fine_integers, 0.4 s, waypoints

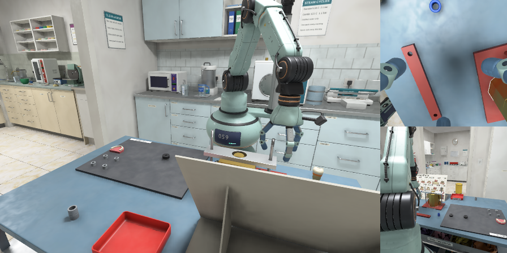R 431 259 985, 3 1 -100, 70 -71 1, 89, tips 0 -53 147, 46 26 147, -46 26 147. Base. Camera 1071 222 1262, -86 -39 -32, -41 91 0
43125,25850,98518,-29055,-11882,-480,8924,0,-5256,14663,4564,2631,14658,-4563,2622,14662,0,0,0

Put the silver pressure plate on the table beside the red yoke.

47113,18156,104349,-29925,-9875,-450,8980,0,-5340,14645,4620,2643,14624,-4635,2629,14648,-85,18,-1
